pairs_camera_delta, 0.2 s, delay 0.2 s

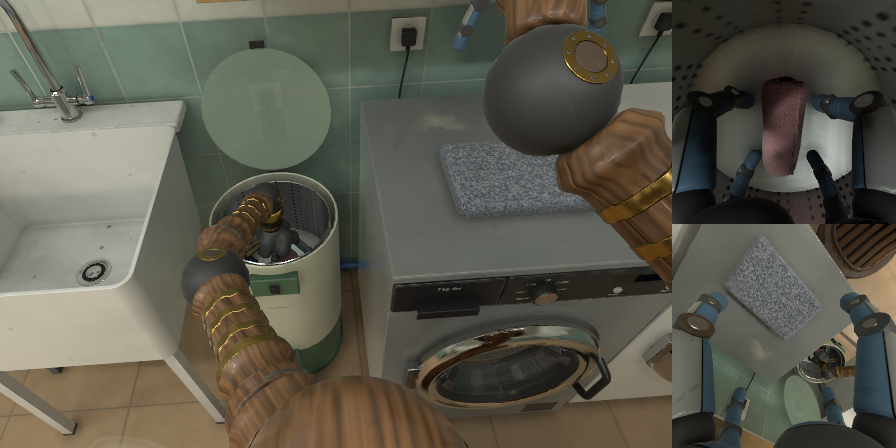R 313 -305 716, 3 66 75, -100 7 -2, 195, tips 0 -110 179, 109 0 179, 0 109 179, -109 0 179. L -165 122 1306, 3 66 75, -100 8 -2, 112, tips 0 66 179, 68 1 178, 1 -66 179, -66 0 178. Camera 1073, -3 -66 -75

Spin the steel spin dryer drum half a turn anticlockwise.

R: position x=-1 y=+0 z=+1 | L: position x=+5 y=+9 z=+8 rotation rx=-0.3 ry=-8.7 rz=-9.7 grip=-1 thumb thumb_x=+0 thumb_y=+1 thumb_z=+0 index index_x=-8 index_y=-2 index_z=+1 middle middle_x=-1 middle_y=+1 middle_z=+1 ring ring_x=-3 ring_y=+0 ring_z=+1
